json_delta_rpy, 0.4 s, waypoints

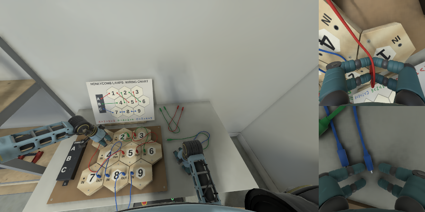R 284 -158 -8, 0 1 -100, -89 -46 -1, 24, tips 19 -20 109, 19 20 108, -19 20 109, -19 -20 109. L 442 289 54, 16 -15 -98, 71 71 1, 0, tips 19 5 109, 19 -7 109, -19 -9 107, -19 9 107. Base. Head -5 48. Camera 127 -6 671, 67 -6 -74, -9 -100 0

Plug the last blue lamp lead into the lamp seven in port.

{"right": {"position": {"x": 1.4, "y": 0.8, "z": -1.1}, "rotation": {"roll": 0.0, "pitch": 0.5, "yaw": 0.0}, "grip": 0.22, "thumb": {"thumb_x": 0.0, "thumb_y": 0.4, "thumb_z": 0.9}, "index": {"index_x": 0.0, "index_y": 1.0, "index_z": 2.0}, "middle": {"middle_x": 0.0, "middle_y": 1.0, "middle_z": 1.0}, "ring": {"ring_x": 0.0, "ring_y": 0.1, "ring_z": 0.0}}, "left": {"position": {"x": -0.9, "y": 0.4, "z": 4.5}, "rotation": {"roll": 0.5, "pitch": 0.5, "yaw": 0.0}, "thumb": {"thumb_x": 0.0, "thumb_y": -2.3, "thumb_z": -1.5}, "index": {"index_x": 0.0, "index_y": 3.5, "index_z": -2.5}, "middle": {"middle_x": 0.0, "middle_y": 5.5, "middle_z": -1.4}, "ring": {"ring_x": 0.0, "ring_y": -5.3, "ring_z": -0.8}}, "base": {"forward": -0.1, "left": 0.0, "turn_left": 0.0}}
